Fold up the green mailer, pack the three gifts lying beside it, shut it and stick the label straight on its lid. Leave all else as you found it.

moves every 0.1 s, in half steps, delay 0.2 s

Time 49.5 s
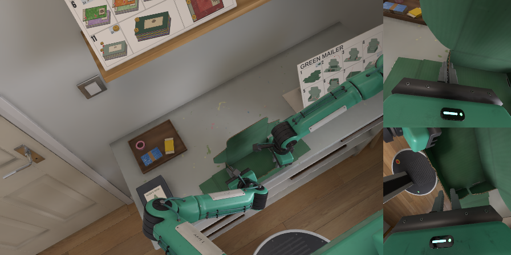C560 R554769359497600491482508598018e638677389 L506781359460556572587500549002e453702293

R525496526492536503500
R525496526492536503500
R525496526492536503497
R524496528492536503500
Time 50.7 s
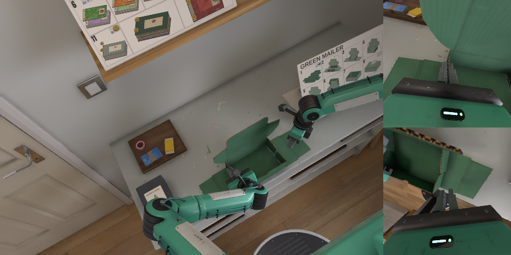C560 R571767377480596482558527577005e668679384 L506781359460556572587500549002e453702293

R529500531491534504495
R535504533489532508500
R539512533486528515500
R548520533483520520500e554512469
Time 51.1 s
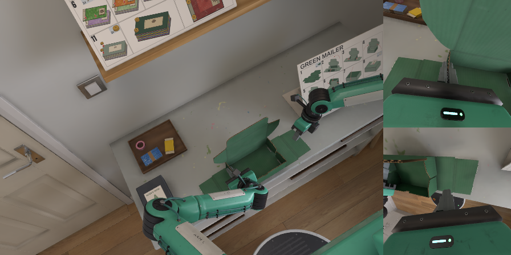C560 R577767384472594482575534557000e678680379 L506781359460557572587500549002e453702293

R554526534482512527500
R555532532483506529500
R546546525485502530500 L496514498497500496500
R528566516486500529500 L495514497499500493500
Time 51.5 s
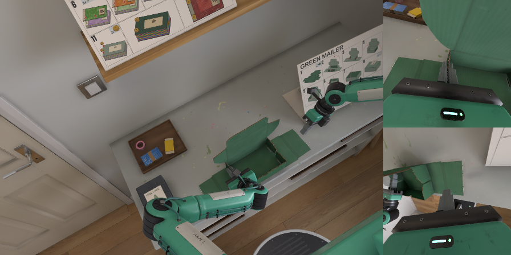C560 R588772392454585474574553541000e690684372 L506781359460557572587500549002e453702293

R511568505489500521500 L493514496501500489500
R501554498494500512500 L493514496502500487500
R496530498497500505500 L495514497501500489500
R496512498
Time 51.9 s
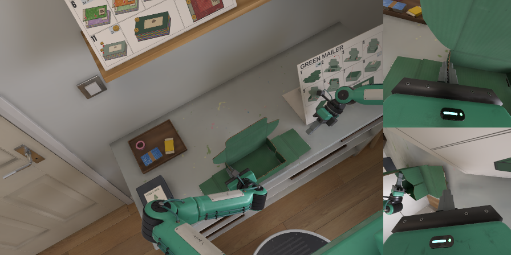C560 R594785395439572466563570535000e690695369 L505781359462557573587495549002e451702291

hold
hold
hold
hold
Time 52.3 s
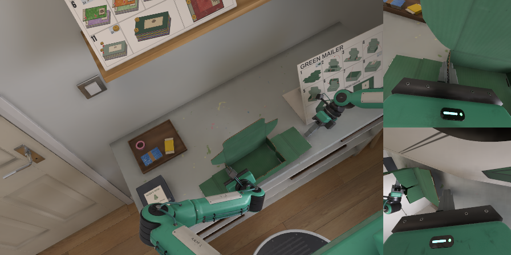C560 R593788395438571466562571534000e689697369 L505781359464557574587492549002e450702290

hold
R498496499 L496514498
hold
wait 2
R487500491
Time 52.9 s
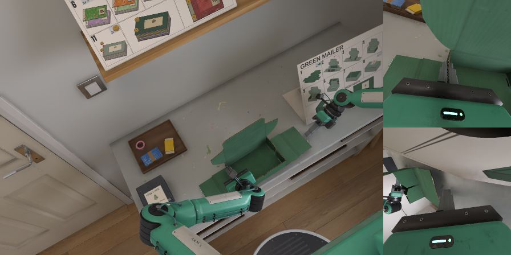C560 R593787395438571466562571534000e689697369 L505781359464557574587492549002e450702290

R474498485e487500509
R469494482e486496511
R471484483
R476470486 L498514499495500502500
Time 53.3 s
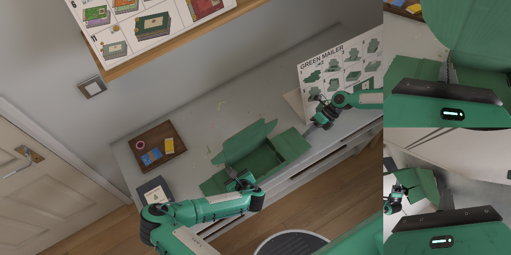C560 R589787393438571466562571534000e687696370 L505781359464557574587492549002e450702290

R481456488 L500514500492500507500
R477442488 L499514502491500509500e515500519
R470436485503502499512 L499514502492500507500e513498518
R458438486508504497500
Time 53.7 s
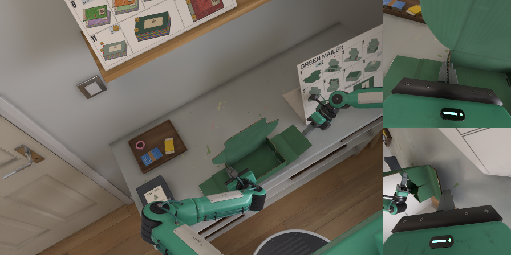C560 R584778390438571466562571534000e688692371 L506781359461557573587497549002e452702292

R446442486513508496528
R443456493521514495500 L496514498497500501500
R445472497527518496539e475462523
R452482498528520498500e469460525
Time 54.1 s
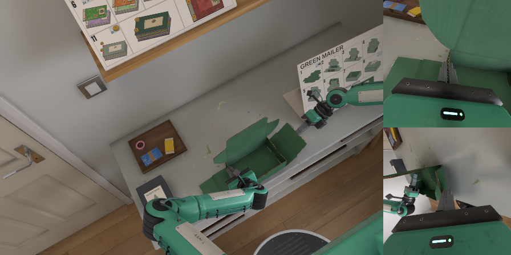C560 R574767388439576478567565537021e687685374 L506781359460557572587499549002e453701293

R457486496527520500508e468464524
R460492491526516502500e475498514
R462496492525516504500e489544499
R462502492524518505508
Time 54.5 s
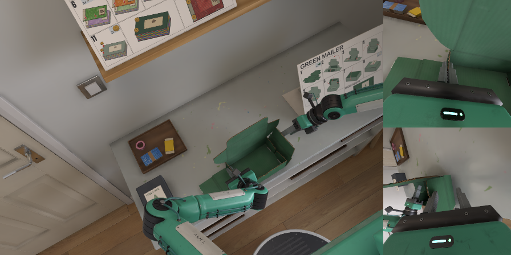C560 R564764387437578502572557540047e681680378 L506781359460557572587500549002e453701293

R462508490525518508500
R462516487521516511506
R462534483512510508500
R463544481507504499493
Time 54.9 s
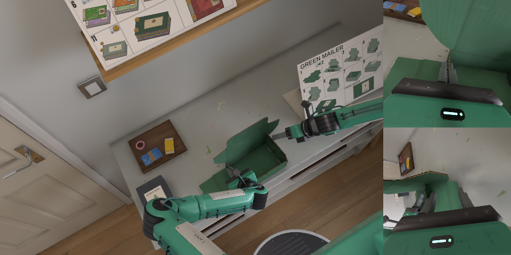C560 R556765385434572523573554541060e679695375 L506781359460557572587500549002e453702293

R472540484511502483500
R485530490515500470490e437510522
R492524494517500466500e435498526
R495522497518500464497
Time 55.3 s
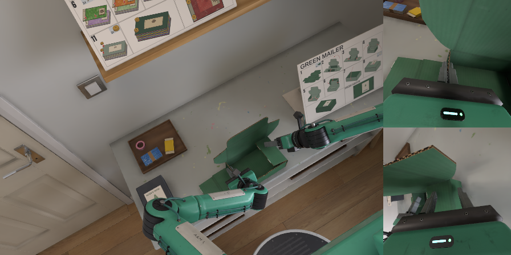C560 R550773381441575530579544543048e669703377 L506781359460557572587500549002e453702293

R497522496518500464500
R501526498517500466500
R502534501515500465497
R502540501514500469500e436510508
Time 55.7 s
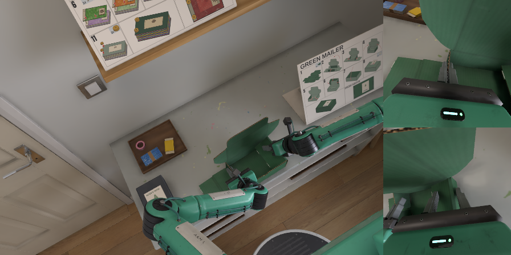C560 R549777381461582542586517548045e655704381 L506781359460557572587500549002e453702293

R500540500510500480500e454514502
R504534502505500491500e479514498
R510520503
R512506504501500498460
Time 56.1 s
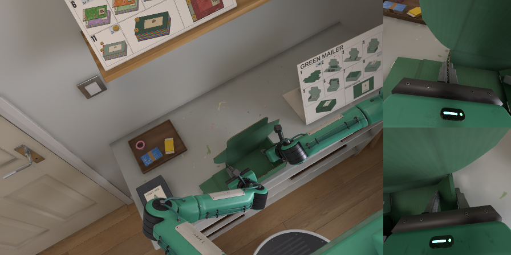C560 R549785381473584548588500548042e646706381 L506781359460557572587500549002e453702293

R511500505500500500460
R505500503500500500490
R500500500501500498492
R500500500501500498492
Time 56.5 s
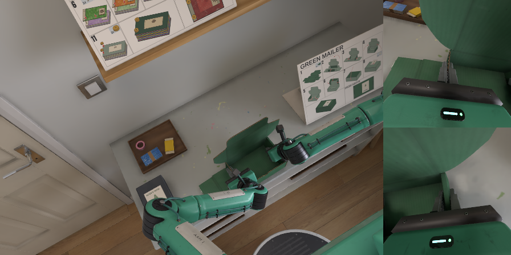C560 R552786383473584548588500548015e649706381 L506781359460557572587500549002e453701293

R498500499500500500494
R496500498500500500495
R496500498499500502495
hold
R496500498500500500500
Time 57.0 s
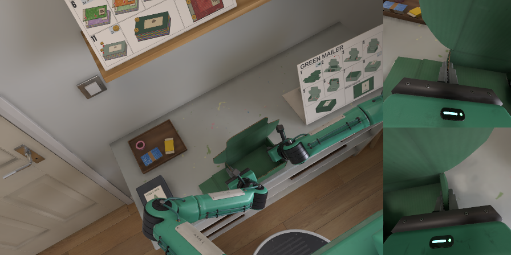C560 R552786383474584548588499548009e649706381 L506781359460557572587500549002e453702293

hold
hold
R496506498499500502505 L498514499498502499505
R496514498
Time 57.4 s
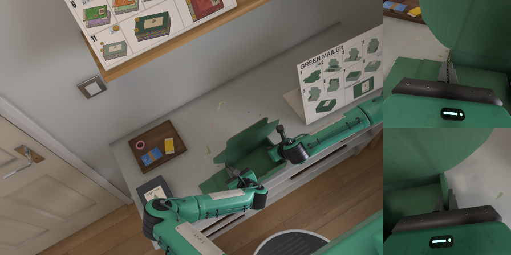C560 R552786383474584548588499548009e649706381 L506781359460557572587500549002e453702293

R496526498
R496536498
R496540498
R497538496
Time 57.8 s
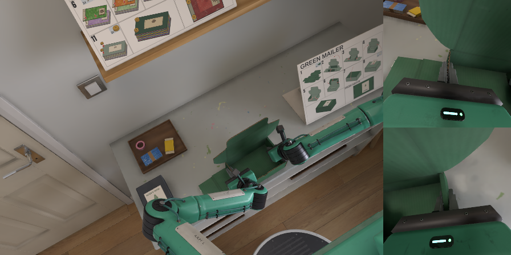C560 R552787383474583548588499548010e648707381 L506781359460557572587500549002e453701293

R496536498499500502505
R496532498 L500512500497500501510
R496524500e496510496 L500510500498500499508
R496514500e496506498 L497504501500500500510
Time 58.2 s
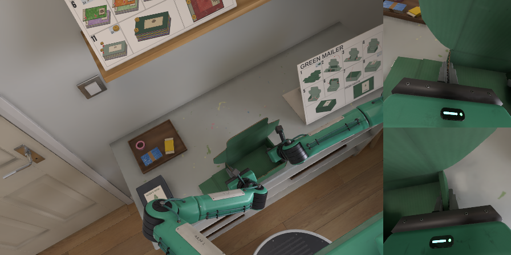C560 R552788382475585546588499548010e648707381 L506782359460558571587500549012e453701293

R496504500 L496498500
R496496500 L496492498
R496494500 L498480495498500499500
L502464487491500495510e487470498
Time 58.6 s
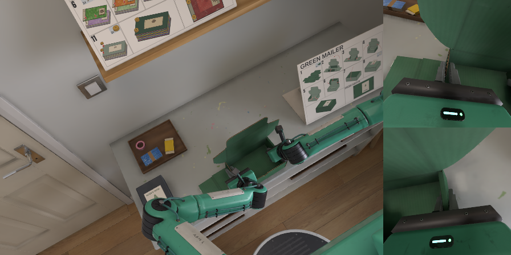C560 R552788382475585546587500549009e648707381 L506781359461559570587500549010e452701293

L505446478481500488500e477450493
L505438469475500483495e466438483
R501500498502500501500 L494450463473502478500e457442465
L482470460472504475495e452450449
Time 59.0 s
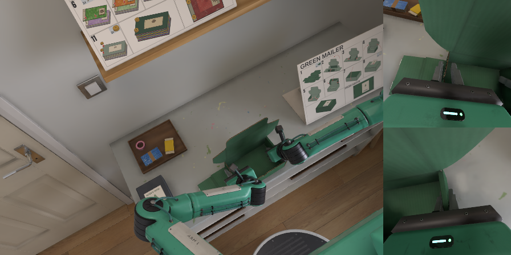C560 R552787383474584547588500548009e648707381 L506771355466570563587499549016e447691291

L474486458476504472500e451458437
L472492457477504470497e452460431
L471494456476504468500e456462426
L471496456478504469500e463466427
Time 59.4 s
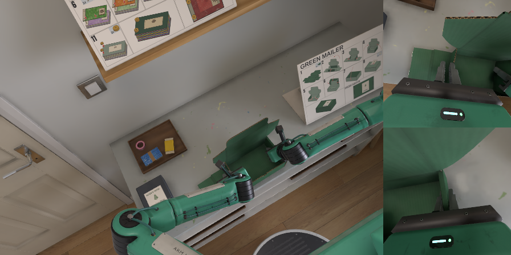C560 R552787383474584547588500548009e648707381 L501767346484586548588490547007e436681277

L471498456480504468500e465468424
L469502455483506467497e470474422
L464508455487508464500e475480420
L463514454491508464500e478484419
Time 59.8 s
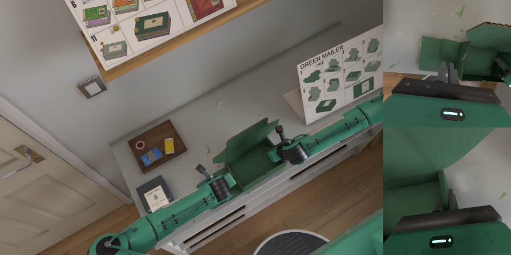C560 R552787382474584547588500548009e648707381 L495766336508593535585475546000e429674260

L462520456497508462500
L459524457501508462500
L459528457503506463500
L463532459505506464500
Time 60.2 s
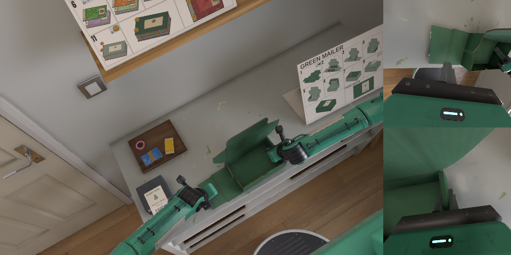C560 R552787382474584547588500548009e649707381 L486771327536588531578453542000e425673242

R500500500500500504500 L473550469506506465500
R500500500497500510500 L486566479508504471500
R502500501496500512500 L496562491508502479500
R502500501496500512500 L504542497505502489500
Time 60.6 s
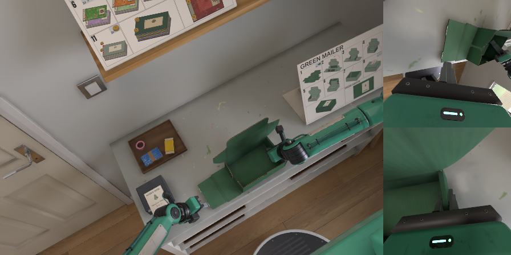C560 R552787382472584546587503548009e650707381 L479782320558574533565433537000e426685230

L504520500
L504506500
R502500501501500503500
L503498499
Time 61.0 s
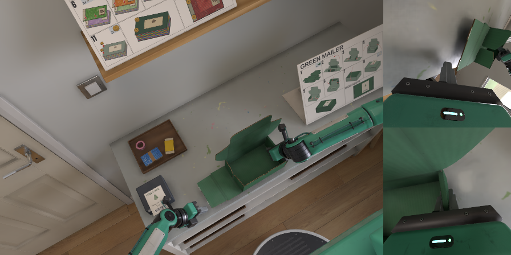C560 R552787382468584544587508548009e652707380 L479788320562571534561429535000e427691230

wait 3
L503498499
L504496500
hold
hold
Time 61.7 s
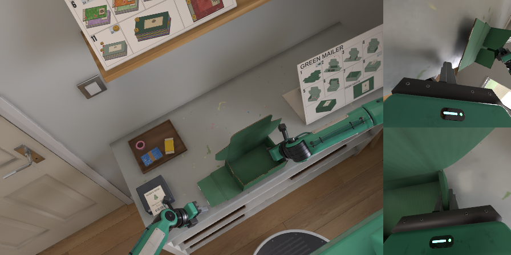C560 R552787383468584543587508548009e653707380 L480788320562571534562429535000e427691230

hold
R500498500502500501490 L515498505
L528498512e501500525
L532492516
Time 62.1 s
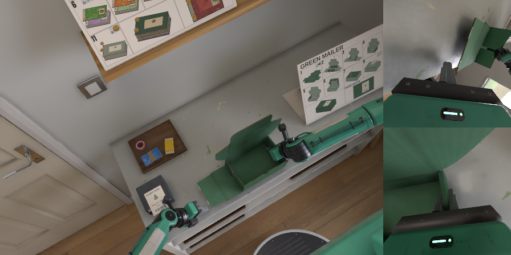C560 R552787383468584544587508548009e653707380 L481787320562571534562429535000e427691231

L530484515
R500500500504500497500 L524470510
R501500498507500495500 L521456508
R501500498508500493500 L522442514
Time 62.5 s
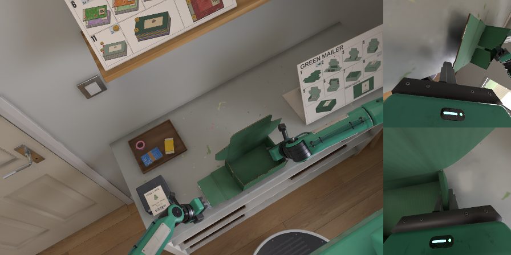C560 R552787383469584544587507548009e652707380 L487784324562571534562429535000e426689235

R499500497506500492500 L528436521502498501512e495466518
L532438534503496508500e496456538
L531444549504492513528e498446557
R503500499503498499500 L524460555504488518500e502450564
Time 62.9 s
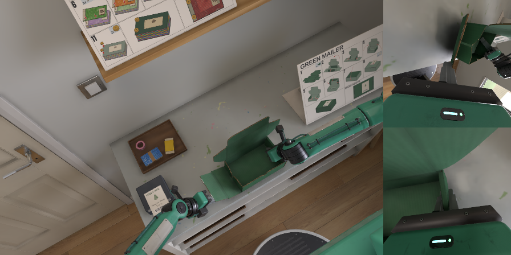C560 R551787383474584547588501547009e649707381 L492772328559572536563431535012e425681238

L516474553508486520500e507462562
L516482548511486519511e508480551
L516486544511486519500e508514533
L515490541511484519500e504540513
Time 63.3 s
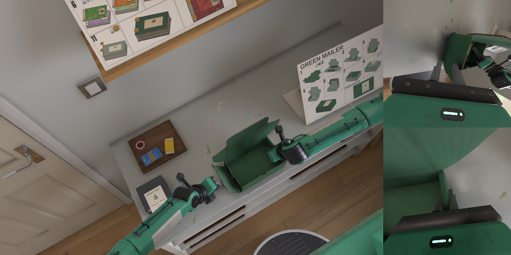C560 R551787383475584547588500548009e648707381 L496765340545577545569438538038e426672251

L514492543514482521508
L517494547520480523500
L522502545523480521508
L526510538525480517500
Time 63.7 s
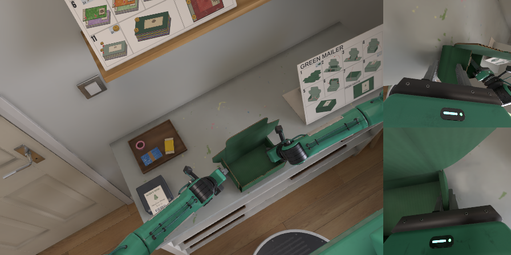C560 R551787383475584547588500548009e648707381 L499764350527578557573445541046e428684254

L530520529521484513506
L536536523511492505500
L537542519501498507493e528538548
L527536514490500520500e527512565
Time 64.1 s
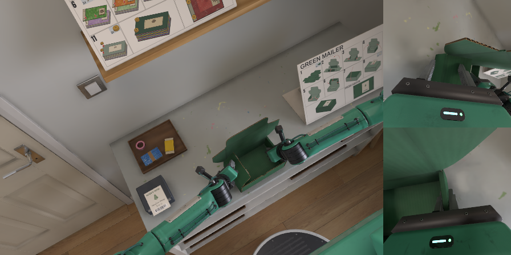C560 R552787383475584547588500548009e648707381 L505768357513570570573445541060e433700258

L516524508483502529489
L510520503480502535500
L507520499480500535496
L504522497480500535500e536494570
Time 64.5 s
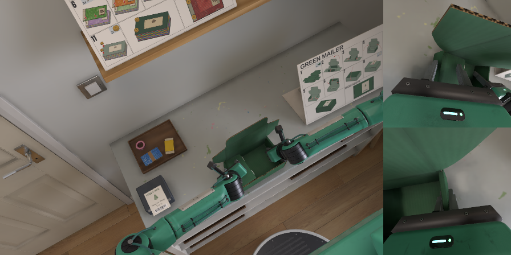C560 R552788382475585547588500548009e648707381 L509774359499578562582464545048e439701272

L504528497479500532500e538496566
L504536497480500530497e542500564
L502540496485502526496
L502542496491502513500
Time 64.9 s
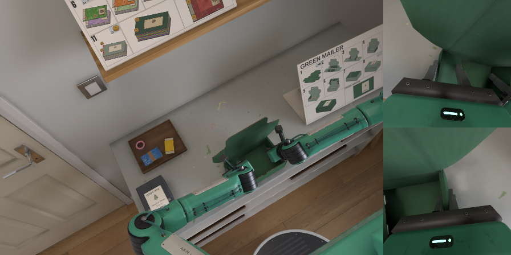C560 R552788382475585546588500548009e648707381 L509779359479583551587492549043e447700286

L498536495496500504500
L493518492
L489506490498500499460
L488502492500500500460
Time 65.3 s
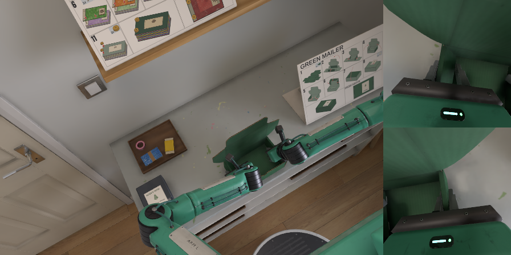C560 R552788383474584547587500548009e648707381 L509785359473584548587500549041e450703289

L494500495
L497502496
L501502498
hold
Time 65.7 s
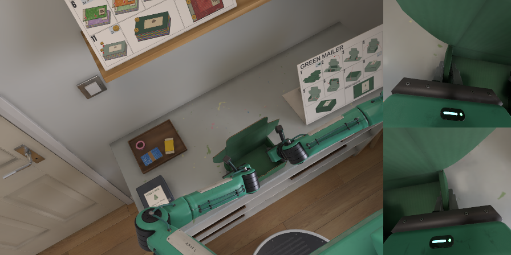C560 R552788383475585547588499548009e649707381 L507785358474584548587499549009e448702286

hold
L506510501498500499497
L504516500
L504528500
L505536498499498502505e515518510
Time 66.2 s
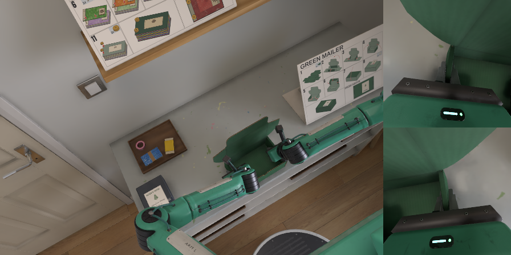C560 R553788383476585547588499548009e648707381 L507785358474584548588500548009e448702287

L505542498e515518510
L504538500
hold
hold
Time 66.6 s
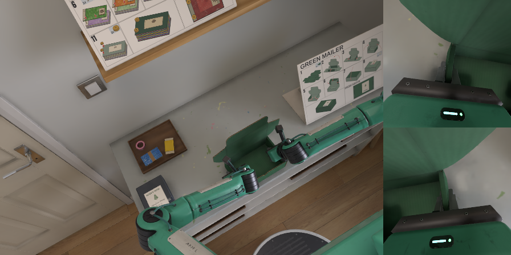C560 R553788383476585547588499548009e648707381 L507788357475585546588500548010e449703287

L504524502
L504514502
L504506502
L504498502
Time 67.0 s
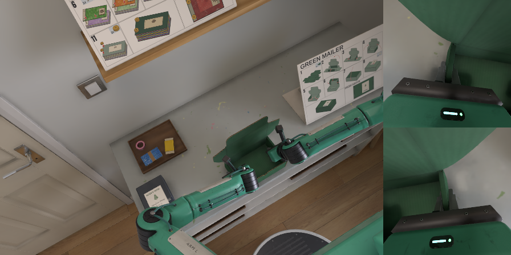C560 R553788383476585547588499548009e648707381 L507788357475585546588500548009e449703287

L504496502
hold
hold
R496498496501500503521 L505500503502500501521
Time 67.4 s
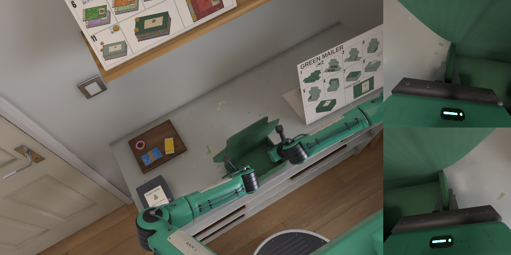C560 R552788383475584548588499548009e649707381 L507788357474585546587500549009e449703287

hold
L504500502
hold
R501498498 L501498498
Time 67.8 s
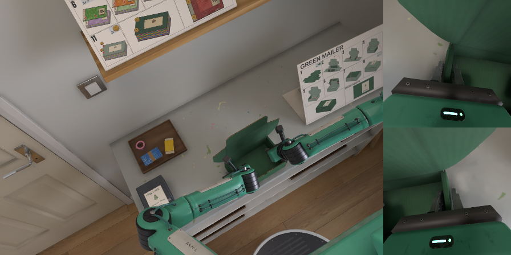C560 R552787383474584548588500548030e648707381 L507787358474585547587500548030e449703287

R502484496500500500500 L502484496
R503464495e503478508 L503464495502500501500e494480504
R504432493e507462513 L503432490e485462504
R511410492498500499500e515454514 L500412482500500500510e478452495
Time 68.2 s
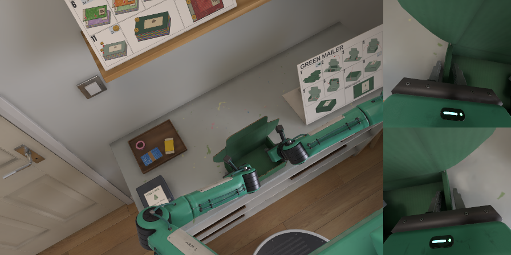C560 R552784382474584548588500548030e649705382 L508784358474584547587500549030e448701287

R533408497491500495500e537442512 L483416462495500497500e463448475
R555420506482498491500e556436508 L462436443489500495513e453450447
R567436514479492487500e570434499 L437458434486500493500e442454424
R565454517479484489500e572442491 L419476443488500494503e445458414
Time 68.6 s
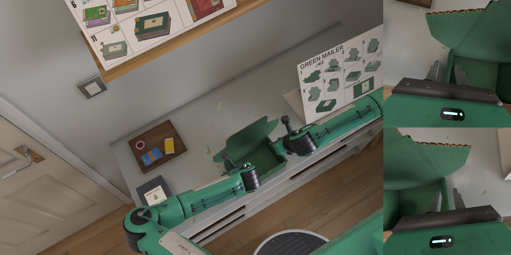C560 R559765382476588542587500549030e658693384 L504767350476586544588500548053e440690281

R544466520485476495500 L406488482493500496500e459466426
R520476519493468501500 L403496523e474474449
R504484518499464506500 L404498548502500501500e486480470
R497488514503464508500 L409500557505500503500e491486482
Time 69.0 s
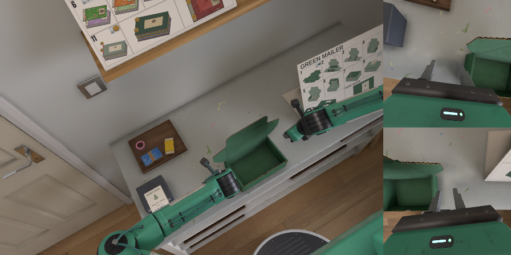C560 R568757386474593528577502563030e671683382 L484764346479589539588500548056e431683265

R495486513503464508500 L409500560507500504500e496488494
R495486513503464508500 L408498559507498504500
R495486511502464510500 L408498559507498504500
R495486511502464510500 L409500560507500504500
